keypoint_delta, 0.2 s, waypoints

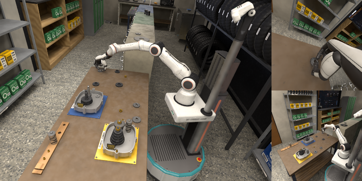R -271 827 1497, -3 100 2, -88 -4 48, 7, tips 25 44 155, 26 84 157, 9 62 97, -14 58 87, -30 57 78. Base. Camera 839, 6 57 82, 100 -10 0

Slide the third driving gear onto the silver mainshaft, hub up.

R500489493493499503506499496t500508497i501492496m500501499r501500500l501500500 B500500500
